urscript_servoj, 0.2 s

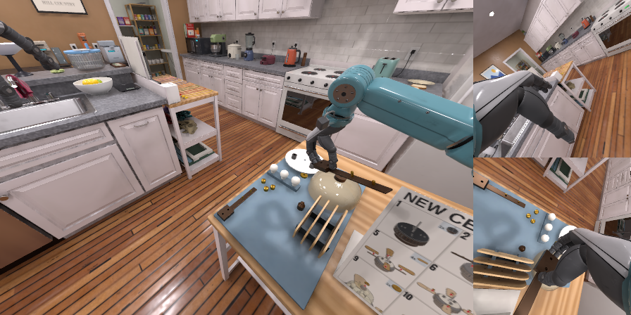R joints 102 42 -79 90 78 -99 23, 535 -263 229, -38 -32 -87, 85 24 -46, 45, tips 15 17 124, 21 76 125, 4 77 125. L joints 95 66 -31 108 68 -97 31, 505 393 466, 34 1 -94, -94 -5 -34, 96, tips 15 12 123, 21 -106 124, 4 -106 125. Torso joints 257. Base. Head 0 39. Camera 174 0 542, 78 0 -63, 0 -100 0
servoj([1.7770, 0.7363, -1.3788, 1.5673, 1.3633, -1.7256, 0.4087]) # right
rq_move(137) # right
set_thumb([0.015, 0.017, 0.124]) # right
set_index([0.021, 0.076, 0.125]) # right
set_middle([0.004, 0.077, 0.125]) # right
servoj([1.6582, 1.1601, -0.5365, 1.8891, 1.1893, -1.6976, 0.5363]) # left
rq_move(0) # left
set_thumb([0.015, 0.012, 0.123]) # left
set_index([0.021, -0.106, 0.124]) # left
set_middle([0.004, -0.106, 0.125]) # left
set_torso([0.257])
set_base([0.000, 0.000, 0.0000])
set_head([0.0005, 0.6806])

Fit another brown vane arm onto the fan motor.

servoj([1.7699, 0.7955, -1.3830, 1.5339, 1.2741, -1.7185, 0.5845]) # right
rq_move(176) # right
set_thumb([0.016, 0.040, 0.119]) # right
set_index([0.020, 0.061, 0.122]) # right
set_middle([0.004, 0.068, 0.123]) # right
servoj([1.6594, 1.1598, -0.5364, 1.8890, 1.1892, -1.6988, 0.5361]) # left
set_head([-0.0010, 0.6822])
